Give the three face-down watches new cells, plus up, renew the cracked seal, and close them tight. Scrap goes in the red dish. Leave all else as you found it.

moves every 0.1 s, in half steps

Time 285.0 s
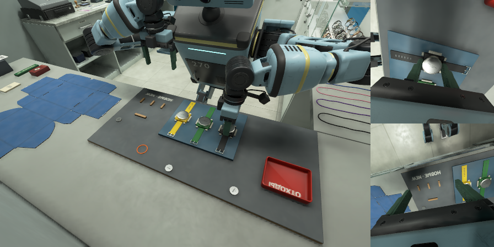C546 R472582410500600500590499456110e408563434 L532615353499600499459499409046e611555350

hold
L500500500500500500514
L500500500500500500509
hold
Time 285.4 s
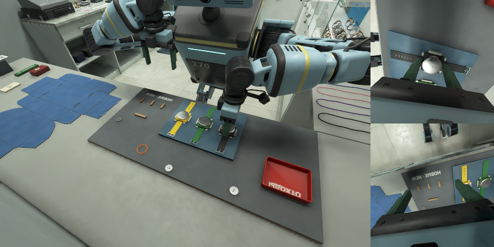C546 R472582410500600499590499456110e408563434 L532615353499600499459499409055e611555350

hold
L500500500500524500500
L500500500500566500500
L500500500500596500500
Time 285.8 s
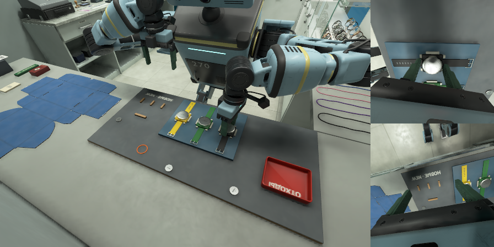C546 R472582410500600499590499456110e408563434 L532615353499600500431499427055e611556350

L499500498500604500500e499506498
L500500500500604500500
L498500501498606501500
L500500500498606501500
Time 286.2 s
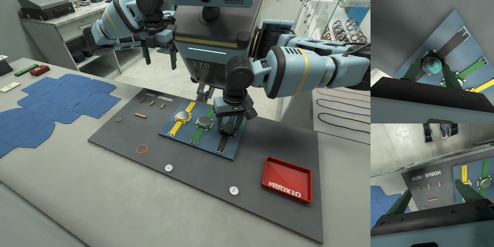C546 R472582410500600499590499456110e408563434 L532615353499600500400499499055e610558349

L500500500500606500500e502504499
L500500500500606500500
L500500500500604500500
L500500500498604501500
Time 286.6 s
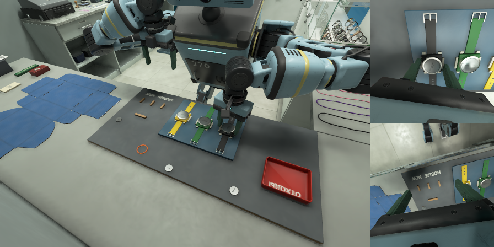C546 R472582410500600499590499456110e408563434 L532615353499600500430499572055e610560349

L500500500498606501500e502506499
L500500500500606500500
L500500500500604500500e502504499
L500500500500604500500
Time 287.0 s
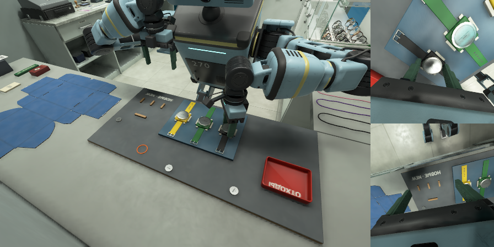C546 R472581410500600499590499456110e408563434 L532615353499600500503500600055e610562348

L500500500498606501500
L500502500498606501500e500504500
L500500500500606500500
L500500500500606500500
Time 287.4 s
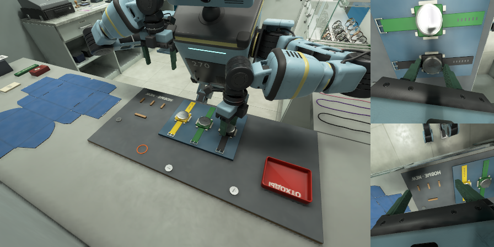C546 R472582410500600499590499456110e408563434 L532615353499600500575501566055e610563348

L500500500500604500500
L500500500500604500500e501502502
L500500500500606500500
L500500500498606501500
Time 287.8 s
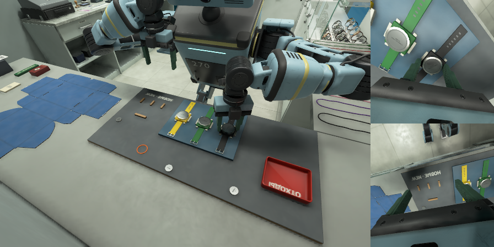C546 R472582410500600499590499456110e408563434 L532615353499600500600501492055e610565348

L500500500498604501500
L500500500500604500500e497504499
L500500500499606498500
L500500500500582500500
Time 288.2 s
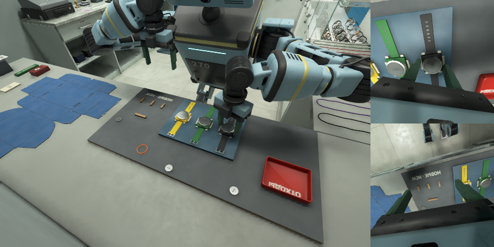C546 R472582410500600500590499456110e408563434 L532615353499600500565501424055e610566348

L500502500500538500500
hold
hold
L500498500500500500460
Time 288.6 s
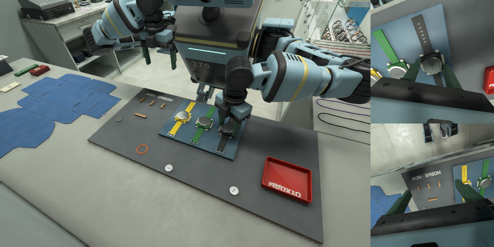C546 R472582410500600499590499456110e408563434 L532615353499600500558501418055e610567348

L500498500500500500460
L500500500500500500460
L500500500500500500490
L500500500500476500490
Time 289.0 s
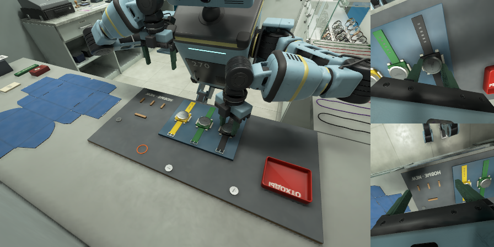C546 R472582410500600499590499456110e408563434 L532615353499600500559501420045e610567348

L500500500500432500490e503490501
L500500500500404500500
L500500500500396500500
L500500500500396500500e500494500
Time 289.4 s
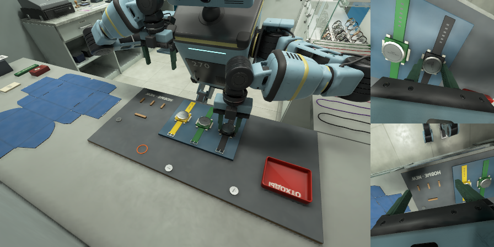C546 R472582410500600500590499456110e408563434 L532615353499600499598501478045e610566348

L500500500500394500500
L500500500502394499500e499490503
L500500500503396501500
L500500500500394500500
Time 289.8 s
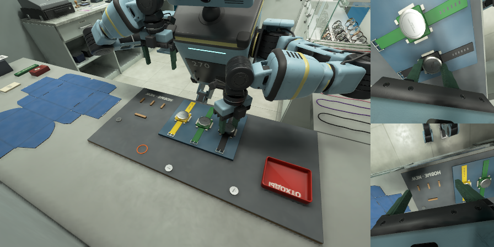C546 R472582410500600499590499456110e408563434 L532615353499600500583501555045e610564348

L498500501500394500500e503492501
L498500501500394500500
L498500501500394500500
L498500501503396501500e501492502
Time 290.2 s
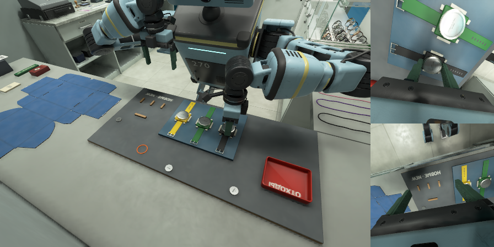C546 R472582410500600500590499456110e408563434 L532615353499600499517501598045e610563348

L498502501501396502500
L498500501500394500500
L498500501502394499500e503490501
L498502501503394501500
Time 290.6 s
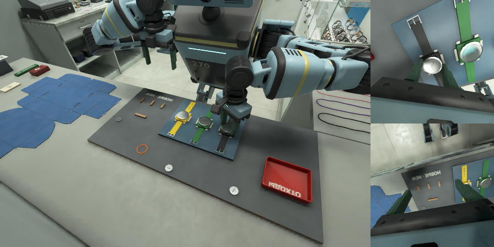C546 R472581410500600499590499456110e408563434 L532615353499600500441500581045e610561349

L497502499501394502500
L499502498500394500500e501490502
L499502498501396502500
L499502498501396502500
